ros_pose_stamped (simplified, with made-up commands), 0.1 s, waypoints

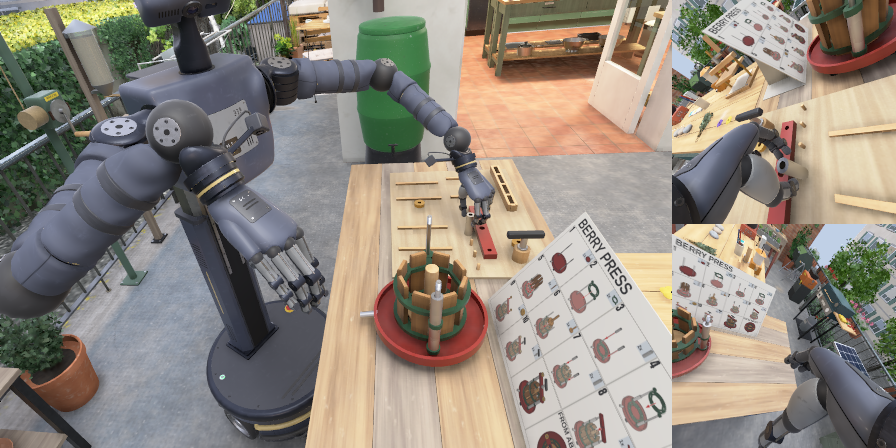R 538 -289 387, 0 0 -100, 100 0 0, 96, tips 15 -12 123, 21 106 124, 4 106 125, -13 107 122, -28 104 102. L 581 379 69, 0 0 -100, -86 50 0, 35, tips 15 -22 124, 24 -72 125, 6 -72 125, -10 -40 66, -22 -40 59. Base. Camera 842 -534 745, -51 62 -59, 81 58 -10
right_pose: {position: {x: 0.5376, y: -0.2894, z: 0.3865}, orientation: {x: -0.707, y: -0.707, z: 0.000, w: 0.000}}
right_gripper: {position: 0.0960}
right_thumb: {thumb_x: 0.0149, thumb_y: -0.0121, thumb_z: 0.1230}
right_index: {index_x: 0.0211, index_y: 0.1057, index_z: 0.1242}
right_middle: {middle_x: 0.0040, middle_y: 0.1063, middle_z: 0.1253}
right_ring: {ring_x: -0.0125, ring_y: 0.1067, ring_z: 0.1216}
right_little: {little_x: -0.0282, little_y: 0.1044, little_z: 0.1022}
left_pose: {position: {x: 0.5808, y: 0.3789, z: 0.0694}, orientation: {x: -0.499, y: 0.867, z: -0.002, w: 0.000}}
left_gripper: {position: 0.0354}
left_thumb: {thumb_x: 0.0149, thumb_y: -0.0216, thumb_z: 0.1244}
left_index: {index_x: 0.0237, index_y: -0.0718, index_z: 0.1249}
left_middle: {middle_x: 0.0064, middle_y: -0.0723, middle_z: 0.1252}
left_ring: {ring_x: -0.0098, ring_y: -0.0402, ring_z: 0.0659}
left_little: {little_x: -0.0216, little_y: -0.0396, little_z: 0.0593}
base: {forward: 0.0000, left: 0.0000, turn_left: 0.000}

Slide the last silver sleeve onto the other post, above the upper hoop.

right_pose: {position: {x: 0.5380, y: -0.2891, z: 0.3864}, orientation: {x: -0.707, y: -0.707, z: 0.000, w: 0.000}}
right_thumb: {thumb_x: 0.0149, thumb_y: -0.0120, thumb_z: 0.1231}
left_pose: {position: {x: 0.5810, y: 0.3787, z: 0.0700}, orientation: {x: -0.499, y: 0.866, z: -0.002, w: 0.001}}
left_gripper: {position: 0.0252}
left_thumb: {thumb_x: 0.0149, thumb_y: -0.0276, thumb_z: 0.1244}
left_index: {index_x: 0.0237, index_y: -0.0678, index_z: 0.1249}
left_middle: {middle_x: 0.0064, middle_y: -0.0673, middle_z: 0.1252}
left_ring: {ring_x: -0.0099, ring_y: -0.0402, ring_z: 0.0657}
left_little: {little_x: -0.0215, little_y: -0.0397, little_z: 0.0591}
